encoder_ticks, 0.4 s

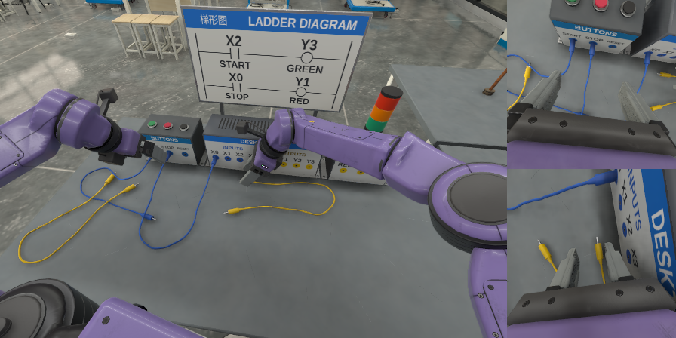R joints 107 -9 59 59 131 62 -72, 515 184 853, -10 47 -88, 98 20 0, 43. L joints 85 109 110 135 57 91 11, 410 422 954, 49 9 -87, 17 -98 0, 94. Torso joints 638. Base. Head 20 48. Camera 124 27 1352, 63 22 -75, 33 -94 0
3269,1946,2719,2722,3544,2754,1230,43,3020,3289,3304,3586,2700,3081,2174,94,638,0,0,2048,2270,2599

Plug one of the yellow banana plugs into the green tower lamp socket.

3261,1946,2716,2726,3541,2737,1235,39,3020,3289,3304,3585,2700,3081,2174,94,638,0,0,2048,2270,2598
